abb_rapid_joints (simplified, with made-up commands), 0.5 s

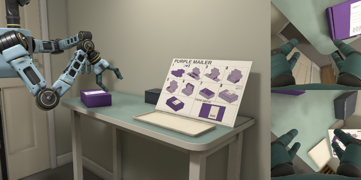R joints 23 13 -16 125 13 -108 18, 514 -169 949, 59 6 -81, 80 9 59, 79, tips 18 -48 131, 19 48 131, -19 48 131, -19 -48 131. L joints 83 57 -72 116 92 -103 137, 424 213 975, 0 0 -100, -21 -98 0, 79, tips 18 48 131, 19 -48 131, -19 -48 131, -19 48 131. Torso joints 653. Base. Camera 266 -1377 1126, 29 94 -17, 96 -29 0
T_ROB_R: MoveAbsJ [23.4,13.1,-16.2,125.5,12.7,-107.9,18.0], v10, fine, tool0;
T_ROB_R: g_MoveTo 79.5;
T_ROB_R: Set_thumb [18.4,-48.0,131.2];
T_ROB_R: Set_index [18.6,47.7,130.9];
T_ROB_R: Set_middle [-18.6,47.7,131.1];
T_ROB_R: Set_ring [-18.6,-47.6,131.1];
T_ROB_L: MoveAbsJ [83.1,56.8,-71.9,115.7,91.9,-102.7,136.6], v10, fine, tool0;
T_ROB_L: g_MoveTo 78.9;
T_ROB_L: Set_thumb [18.2,47.5,131.2];
T_ROB_L: Set_index [18.6,-47.6,131.4];
T_ROB_L: Set_middle [-18.6,-48.0,131.2];
T_ROB_L: Set_ring [-18.6,47.9,131.4];
Set_torso [653.0];
Set_base [0.0,0.0,0.0];

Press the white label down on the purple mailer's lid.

Stop;
